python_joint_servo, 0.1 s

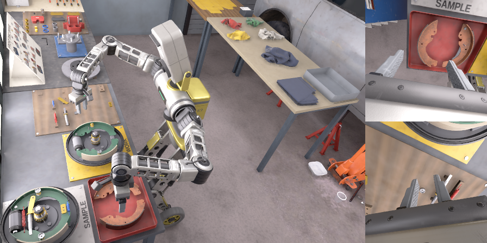R joints 105 36 -106 93 -78 83 -74, 478 -162 109, 0 1 -100, 79 61 0, 32. L joints 126 72 -113 86 -80 103 9, 421 454 205, 0 0 -100, -7 -100 0, 90. Torso joints 364. Base. Camera 572 998 1165, -38 -62 -68, -91 36 18
right.servo_j([1.832, 0.633, -1.846, 1.615, -1.361, 1.442, -1.293])
right.gripper.move(0.032)
left.servo_j([2.197, 1.251, -1.964, 1.504, -1.397, 1.791, 0.165])
left.gripper.move(0.090)
torso.move(0.364)
base.move(0.000, 0.000, 0.000)

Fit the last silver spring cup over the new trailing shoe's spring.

right.servo_j([1.783, 0.709, -1.865, 1.579, -1.408, 1.417, -1.652])
